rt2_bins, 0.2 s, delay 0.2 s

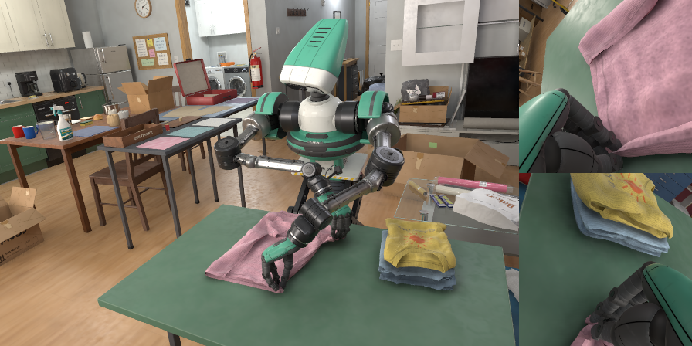R 406 175 20, 0 1 -100, 43 90 1, 0, tips 15 41 126, 22 52 126, 4 51 127, -12 47 122, -28 49 110. L 707 94 18, 19 5 -98, -23 97 0, 0, tips 16 -36 126, 23 -51 126, 4 -50 126, -12 -47 122, -27 -49 109. Base. Camera 1428 480 628, -82 -47 -34, -47 88 -9

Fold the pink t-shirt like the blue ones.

0 128 117 146 135 127 139 255 128 128 128 128 128 128 128 128 128 128 128 128 128 128 128 128 124 132 132 127 128 255 128 128 128 128 128 128 128 128 128 128 128 128 128 128 128 128 128 128
